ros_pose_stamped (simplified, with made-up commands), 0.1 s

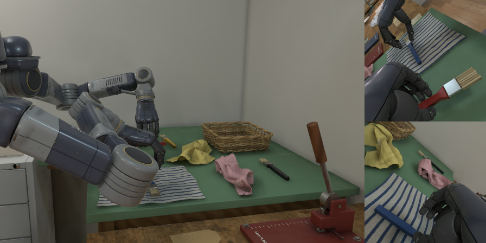R 433 58 54, 25 2 -97, 97 6 26, 29, tips 15 25 124, 21 69 126, 4 69 125, -13 69 122, -27 71 109. L 446 280 60, 0 0 -100, 11 99 0, 16, tips 15 -31 125, 21 -62 126, 4 -62 126, -12 -61 122, -28 -57 109. Base. Camera 290 -861 385, 25 95 -21, 97 -25 2
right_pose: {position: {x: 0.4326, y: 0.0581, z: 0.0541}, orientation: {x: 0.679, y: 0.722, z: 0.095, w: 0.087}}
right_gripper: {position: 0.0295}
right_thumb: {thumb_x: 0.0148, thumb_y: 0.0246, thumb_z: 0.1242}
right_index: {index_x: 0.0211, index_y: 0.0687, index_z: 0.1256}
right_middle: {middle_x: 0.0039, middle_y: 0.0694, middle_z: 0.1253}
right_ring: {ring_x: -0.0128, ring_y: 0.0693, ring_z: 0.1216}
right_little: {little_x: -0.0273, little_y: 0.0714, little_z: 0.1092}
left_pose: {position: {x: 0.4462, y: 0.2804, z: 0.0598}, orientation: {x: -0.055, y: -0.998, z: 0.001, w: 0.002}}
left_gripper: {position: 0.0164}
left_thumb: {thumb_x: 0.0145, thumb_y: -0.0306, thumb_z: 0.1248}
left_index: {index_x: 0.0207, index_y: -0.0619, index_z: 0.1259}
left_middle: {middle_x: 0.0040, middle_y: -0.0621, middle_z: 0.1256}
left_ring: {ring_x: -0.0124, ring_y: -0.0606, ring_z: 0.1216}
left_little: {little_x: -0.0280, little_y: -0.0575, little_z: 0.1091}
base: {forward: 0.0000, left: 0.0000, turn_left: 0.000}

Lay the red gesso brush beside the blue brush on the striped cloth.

right_pose: {position: {x: 0.4307, y: 0.0453, z: 0.0725}, orientation: {x: 0.670, y: 0.732, z: 0.090, w: 0.084}}
right_gripper: {position: 0.0383}
right_thumb: {thumb_x: 0.0148, thumb_y: 0.0196, thumb_z: 0.1242}
right_index: {index_x: 0.0211, index_y: 0.0747, index_z: 0.1256}
right_middle: {middle_x: 0.0039, middle_y: 0.0744, middle_z: 0.1253}
right_ring: {ring_x: -0.0128, ring_y: 0.0753, ring_z: 0.1216}
right_little: {little_x: -0.0273, little_y: 0.0774, little_z: 0.1092}
left_pose: {position: {x: 0.4438, y: 0.2761, z: 0.0679}, orientation: {x: -0.029, y: -1.000, z: 0.002, w: 0.002}}
left_gripper: {position: 0.0015}
left_thumb: {thumb_x: 0.0148, thumb_y: -0.0463, thumb_z: 0.1201}
left_index: {index_x: 0.0203, index_y: -0.0519, index_z: 0.1228}
left_middle: {middle_x: 0.0041, middle_y: -0.0599, middle_z: 0.1249}
left_ring: {ring_x: -0.0126, ring_y: -0.0586, ring_z: 0.1208}
left_little: {little_x: -0.0280, little_y: -0.0574, little_z: 0.1091}
base: {forward: -0.0001, left: 0.0000, turn_left: 0.000}
